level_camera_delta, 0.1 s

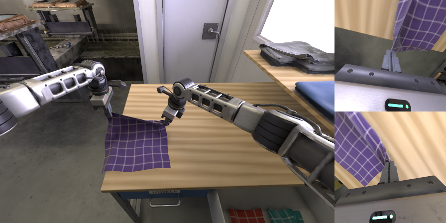R -2 472 440, -28 95 13, 43 1 90, 2. L -257 435 452, 0 100 -1, 4 -1 -100, 2. Base. Head 0 43. Camera 1361, 0 68 73, 100 0 0

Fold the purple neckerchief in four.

R501502505500500499498 L499502505501500500499 B500500500
